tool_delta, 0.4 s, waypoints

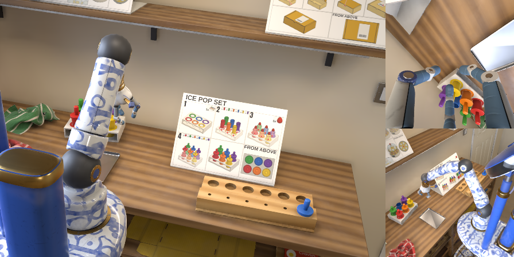R -207 781 1483, 17 95 26, -97 21 -11, 44, tips 0 -30 146, 26 15 146, -26 15 146. Base. Camera 957, 4 48 88, 100 -8 0

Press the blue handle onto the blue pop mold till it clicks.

R591384508508502520501t500500500i500499500m500500500 B500500500
